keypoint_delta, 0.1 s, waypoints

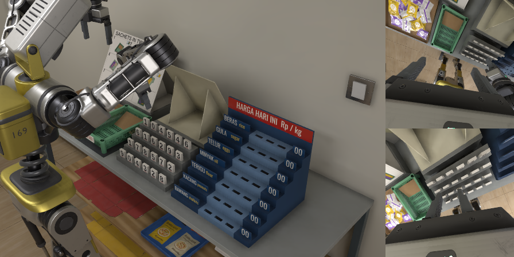R -193 769 1428, 19 96 20, 49 8 -87, 37. L -374 573 1586, 0 100 0, 83 0 -56, 110. Base. Camera 1043, -1 53 85, 100 2 0

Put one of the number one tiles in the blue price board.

R488532510491502493506497503 L496500506502500504499500498 B499500500
